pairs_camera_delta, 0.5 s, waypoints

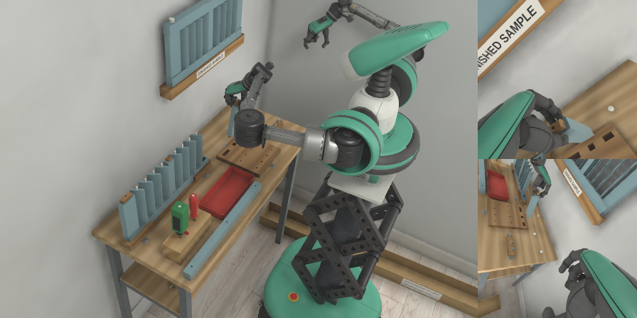R 332 -487 2001, -6 73 68, -96 14 -23, 41, tips 16 9 116, 15 85 118, 6 43 74, -9 40 66, -21 39 59. L -8 -215 1829, -5 74 67, 85 38 -36, 16, tips 14 -32 127, 23 -62 125, 6 -62 123, -10 -40 67, -22 -39 60. Base. Camera 1291, 6 -73 -68

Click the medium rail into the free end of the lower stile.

R: position x=+0 y=+0 z=-1 rotation rx=+0.1 ry=+0.0 rz=+0.0 grip=-1 thumb thumb_x=+0 thumb_y=+0 thumb_z=+0 middle middle_x=+0 middle_y=+0 middle_z=+0 ring ring_x=+0 ring_y=+0 ring_z=+0 little little_x=+0 little_y=+0 little_z=+0 | L: position x=-92 y=+58 z=-99 rotation rx=-0.6 ry=+5.8 rz=+0.2 grip=-15 thumb thumb_x=+5 thumb_y=-39 thumb_z=-17 index index_x=-2 index_y=+19 index_z=-8 middle middle_x=+0 middle_y=+17 middle_z=-9 ring ring_x=+0 ring_y=+0 ring_z=+0 little little_x=+0 little_y=+0 little_z=+0 | base forward=+0 left=+0 turn_left=+0.0
